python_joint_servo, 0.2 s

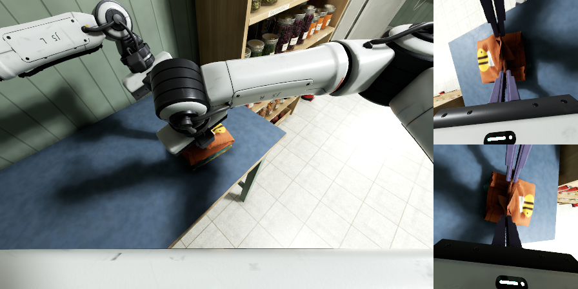R joints 92 6 -91 109 -111 95 64, 415 41 115, 40 -2 -92, 57 -78 26, 4. L joints 91 36 -90 83 -70 79 -102, 508 109 115, -10 -38 -92, -57 78 -26, 6. Torso joints 323. Base. Head 0 54. Camera 143 0 481, 58 0 -81, 0 -100 0
right.servo_j([1.605, 0.099, -1.582, 1.899, -1.937, 1.660, 1.113])
right.gripper.move(0.004)
left.servo_j([1.583, 0.636, -1.569, 1.442, -1.216, 1.373, -1.784])
left.gripper.move(0.006)
torso.move(0.323)
base.move(0.000, 0.000, 0.000)
head.move(-0.002, 0.950)

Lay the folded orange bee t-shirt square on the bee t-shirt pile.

right.servo_j([1.588, 0.081, -1.600, 1.895, -1.958, 1.652, 1.133])
right.gripper.move(0.001)
left.servo_j([1.564, 0.650, -1.574, 1.447, -1.220, 1.366, -1.797])
left.gripper.move(0.007)
